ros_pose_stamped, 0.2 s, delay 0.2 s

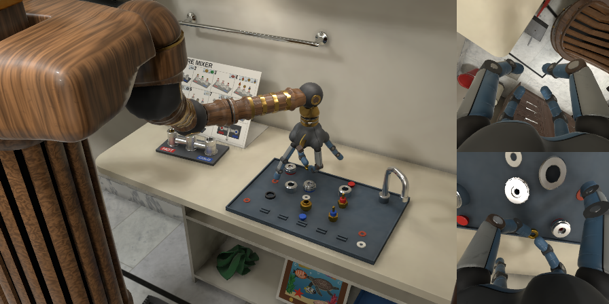R 735 -386 40, 0 0 -100, 70 72 0, 16, tips 0 -18 163, 121 0 175, 0 18 163, -129 0 171. L 437 299 276, 0 0 -100, -26 -96 0, 60, tips 0 40 179, 39 0 179, 0 -40 179, -40 0 179. Base. Camera -692 -786 1067, 75 37 -54, 40 -91 -6
right_pose: {position: {x: 0.7352, y: -0.3862, z: 0.0396}, orientation: {x: 0.376, y: 0.927, z: 0.002, w: 0.002}}
right_gripper: {position: 0.0163}
right_thumb: {thumb_x: 0.0000, thumb_y: -0.0183, thumb_z: 0.1630}
right_index: {index_x: 0.1211, index_y: 0.0000, index_z: 0.1746}
right_middle: {middle_x: 0.0002, middle_y: 0.0176, middle_z: 0.1630}
right_ring: {ring_x: -0.1289, ring_y: 0.0005, ring_z: 0.1712}
left_pose: {position: {x: 0.4365, y: 0.2993, z: 0.2755}, orientation: {x: -0.991, y: 0.133, z: -0.001, w: 0.001}}
left_gripper: {position: 0.0601}
left_thumb: {thumb_x: 0.0000, thumb_y: 0.0398, thumb_z: 0.1788}
left_index: {index_x: 0.0394, index_y: 0.0000, index_z: 0.1787}
left_middle: {middle_x: 0.0000, middle_y: -0.0398, middle_z: 0.1788}
left_ring: {ring_x: -0.0396, ring_y: 0.0000, ring_z: 0.1786}
base: {forward: 0.0000, left: 0.0000, turn_left: 0.000}

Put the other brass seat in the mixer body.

right_pose: {position: {x: 0.7385, y: -0.3068, z: 0.0625}, orientation: {x: 0.437, y: 0.900, z: 0.000, w: -0.001}}
right_gripper: {position: 0.0017}
right_thumb: {thumb_x: 0.0000, thumb_y: -0.0147, thumb_z: 0.1605}
right_index: {index_x: 0.1207, index_y: 0.0000, index_z: 0.1749}
right_middle: {middle_x: -0.0001, middle_y: 0.0122, middle_z: 0.1593}
right_ring: {ring_x: -0.1321, ring_y: 0.0005, ring_z: 0.1694}
left_pose: {position: {x: 0.4364, y: 0.2997, z: 0.2755}, orientation: {x: -0.991, y: 0.133, z: -0.001, w: 0.001}}
left_gripper: {position: 0.0598}
left_index: {index_x: 0.0397, index_y: 0.0000, index_z: 0.1788}
left_middle: {middle_x: 0.0000, middle_y: -0.0399, middle_z: 0.1785}
left_ring: {ring_x: -0.0399, ring_y: 0.0000, ring_z: 0.1788}
base: {forward: 0.0000, left: 0.0002, turn_left: 0.000}
